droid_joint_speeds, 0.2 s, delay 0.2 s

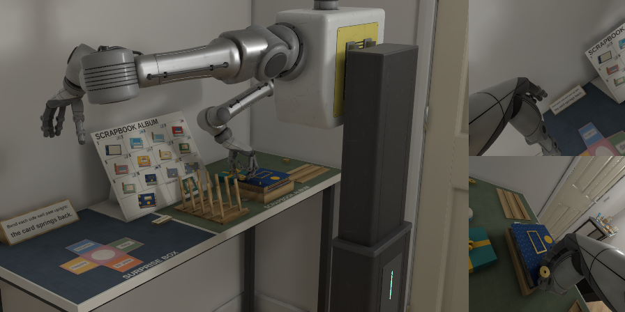R joints 57 40 -86 98 85 -99 -146, 490 -229 75, 0 0 -100, -79 -61 0, 20, tips 16 32 134, 26 69 136, 6 68 136, -11 43 72. L joints 26 87 -36 127 51 -58 57, 574 420 338, 0 0 -100, -100 0 0, 104, tips 9 10 133, 25 -112 135, 6 -113 135, -11 -113 131. Torso joints 889. Base. Camera -759 1417 766, 59 -76 -29, -79 -62 0

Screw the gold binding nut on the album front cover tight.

[-0.09, 0.07, 0.27, -0.24, 0.44, 0.19, 0.63, 0.98, 0.004, 0.039, -0.017, -0.004, -0.021, -0.010, 0.000, -0.016, -0.007, 0.000, 0.000, -0.007, 0.00, 0.00, 0.00, 0.00, 0.00, 0.00, 0.00, 0.00, 0.000, 0.000, 0.000, 0.000, 0.000, 0.000, 0.000, 0.000, 0.000, 0.000, 0.000, 0.000, 0.001, 0.000, 0.000, 0.00]
